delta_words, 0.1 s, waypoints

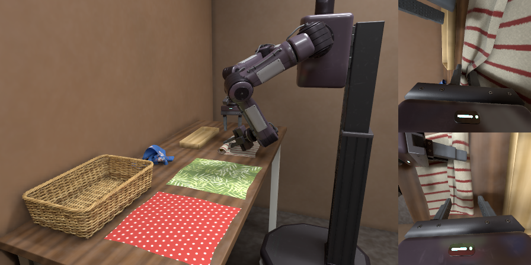R 161 413 1434, -1 99 -14, -92 4 40, 64. L 125 463 1336, -75 47 47, 43 88 -18, 15. Base. Camera 489, -1 29 96, 100 3 0

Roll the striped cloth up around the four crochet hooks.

R left 2 down 1 away 1 tipnear 5 tipright 11 L right 1 tipaway 0 close 3 B500500500
